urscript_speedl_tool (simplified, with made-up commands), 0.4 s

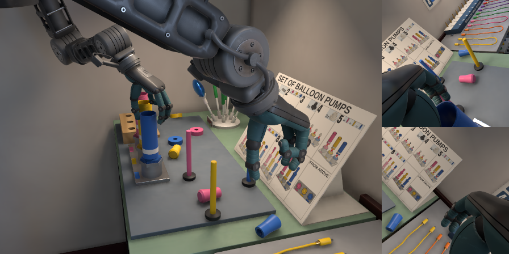R 131 270 478, 1 100 -1, 86 0 51, 59, tips 15 10 124, 24 84 125, 6 84 125, -10 40 66. L -116 323 850, -1 100 -1, -94 -1 33, 55, tips 15 -12 124, 24 -82 126, 6 -82 125, -10 -41 66. Base. Camera 1285, 0 38 92, 100 1 0

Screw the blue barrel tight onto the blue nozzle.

right: speedl(in_tool([0.000, 0.000, 0.000, 0.00, 0.00, 0.00]), a=5)
right: rq_move(97)
right: set_thumb([0.000, 0.000, 0.000])
right: set_index([0.000, 0.000, 0.000])
right: set_middle([0.000, 0.000, 0.000])
right: set_ring([0.000, 0.000, 0.000])
left: speedl(in_tool([-0.002, 0.001, -0.002, -0.01, 0.01, -1.07]), a=5)
left: rq_move(109)
left: set_thumb([0.000, 0.000, 0.000])
left: set_index([0.000, 0.000, 0.000])
left: set_middle([0.000, 0.000, 0.000])
left: set_ring([0.000, 0.000, 0.000])
set_base([0.000, 0.000, 0.000])
